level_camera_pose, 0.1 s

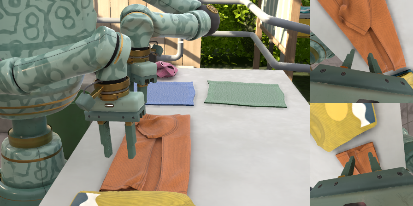R -71 370 767, 8 100 -2, -96 8 28, 40. L -49 355 994, -3 100 0, 62 2 -78, 40. Base. Camera 1269, 0 33 94, 100 0 0
R482593442508600498404508528040 L488589498497600500562502422040 B500500500

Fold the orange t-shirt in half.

R482594442508600499408508538040 L493589495494600500556503418040
